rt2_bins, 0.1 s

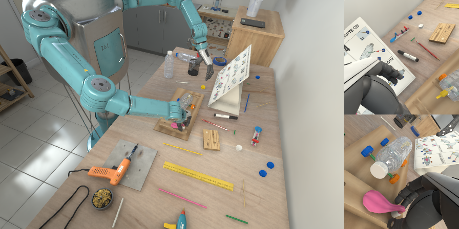R 567 -97 797, 12 0 -99, 24 97 3, 29, tips 15 25 124, 23 69 126, 6 69 125. L 553 204 934, -24 -11 -96, -96 16 22, 94, tips 16 7 124, 21 -101 126, 4 -101 126. Base. Camera 666 -668 1471, -19 67 -72, 94 34 7

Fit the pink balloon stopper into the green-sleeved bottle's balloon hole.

0 128 128 128 128 128 128 191 128 132 128 128 124 128 128 124 128 128 128 128 128 128 128 6 128 128 128 128 128 128 128 128 128 128 128 128
